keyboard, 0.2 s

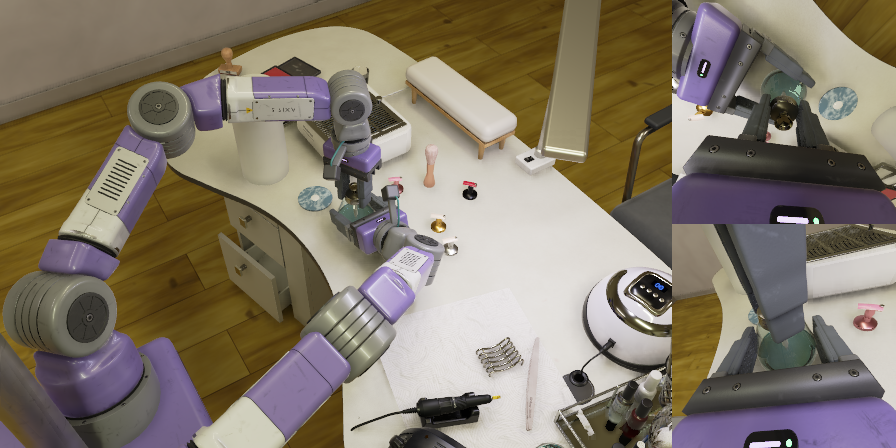R -12 908 887, -49 28 83, 86 0 51, 73. L -11 864 880, 1 100 0, -83 1 55, 36. Camera 939, -4 73 68, 100 5 0

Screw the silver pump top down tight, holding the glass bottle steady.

R> x24 L> e14 x14
